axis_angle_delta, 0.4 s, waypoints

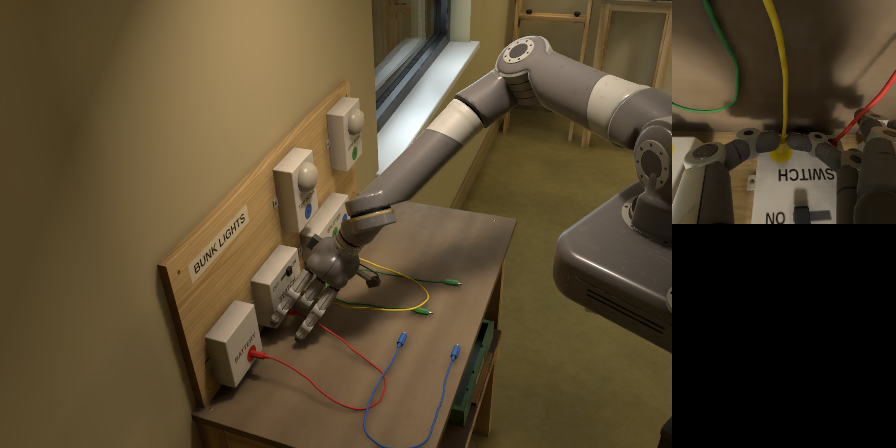R 654 273 42, 44 31 -84, -50 86 6, 7, tips 0 -17 157, 30 99 174, 0 13 159, -30 103 172. Camera -273 885 976, 66 -50 -56, -64 -76 -7

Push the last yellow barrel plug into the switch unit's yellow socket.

position: 0.5 0.2 0.2; rotation: -0.27 0.41 0.87 0.1; gripper: 0.0; thumb: 0.0 1.7 -1.0; index: 0.0 -0.4 0.2; middle: 0.0 -2.7 -1.9; ring: 0.0 -0.8 0.3
